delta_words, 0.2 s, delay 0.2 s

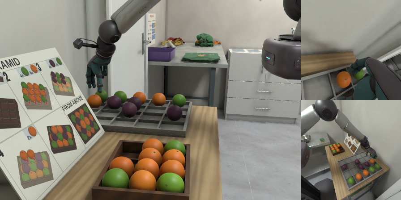R -202 264 1133, 0 100 0, -50 0 86, 65, tips 15 7 125, 24 86 125, 6 87 126, -10 40 66, -22 39 60. Base. Camera 1205, 0 27 96, 100 -1 0

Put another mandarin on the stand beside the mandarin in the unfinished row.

R left 12 down 10 away 31 tipaway 0t500500500i500500500m500500500r500500500l500500500 B500500500
